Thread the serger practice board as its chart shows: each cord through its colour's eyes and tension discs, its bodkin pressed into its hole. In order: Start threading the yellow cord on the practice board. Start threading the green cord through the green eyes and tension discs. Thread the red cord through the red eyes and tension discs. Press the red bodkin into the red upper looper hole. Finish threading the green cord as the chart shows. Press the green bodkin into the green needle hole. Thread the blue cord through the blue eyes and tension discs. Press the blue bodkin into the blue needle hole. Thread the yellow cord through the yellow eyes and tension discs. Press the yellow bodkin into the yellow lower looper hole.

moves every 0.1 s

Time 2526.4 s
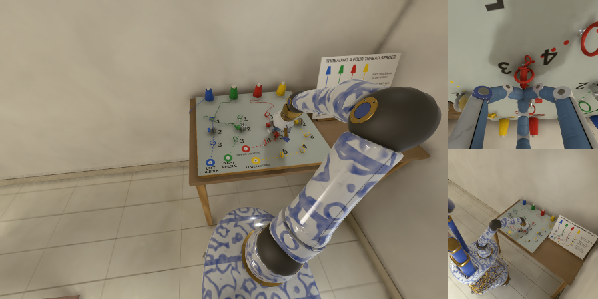C551 R563642390500591541414480546000t500492633i506504633m494504633e561543294 E494551

R500502498496498500500
R500502497497498500500
R499502497497499500500
R499502497496499500500
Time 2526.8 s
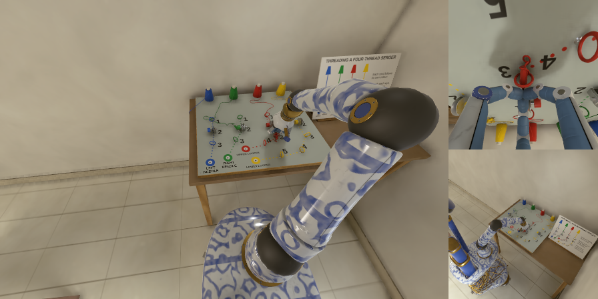C551 R563643388499593536413482545000t500492633i506504633m494504633e562544295 E494551

R500502497496498500500
R500502498496498500500
R500502498497499500500
R500503498497499499500
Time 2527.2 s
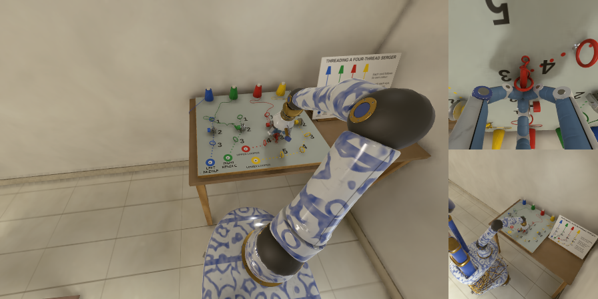C551 R563644387499595531412484544000t500492633i506504633m494504633e563545296 E494551

R500502499497499499500
hold
hold
R500500499
hold
